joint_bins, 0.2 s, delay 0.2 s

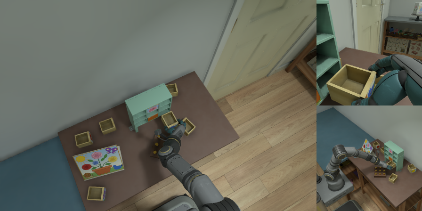R joints 55 22 46 125 71 -41 1, 518 -173 110, 68 1 -73, 0 -100 0, 48, tips 12 8 105, 20 69 106, 5 68 105. Torso joints 493. Base. Camera 247 62 1098, 35 -20 -91, -46 -89 2

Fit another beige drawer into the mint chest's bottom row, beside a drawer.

123 136 126 118 130 124 122 104 128 128 128 128 128 128 128 128 128 128 128 128 128
